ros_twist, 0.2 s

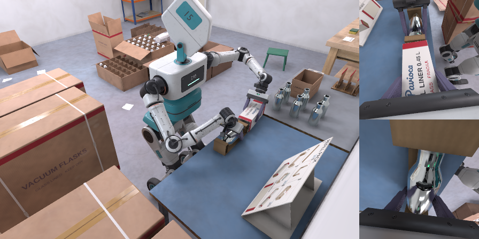R 427 48 18, 0 50 -86, -100 0 0, 73. L 420 225 38, 5 -61 -79, -100 -7 0, 80. Base. Camera 899 -952 968, -53 58 -61, 75 66 -2

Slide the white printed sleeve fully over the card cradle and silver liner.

right_twist: {linear: {x: 0.000, y: 0.000, z: 0.005}, angular: {x: 0.00, y: 0.00, z: 0.00}}
right_gripper: {position: 0.063}
left_twist: {linear: {x: 0.000, y: 0.000, z: 0.000}, angular: {x: 0.00, y: 0.00, z: 0.00}}
left_gripper: {position: 0.074}
cmd_vel: {linear: {x: 0.000, y: 0.000}, angular: {z: 0.00}}
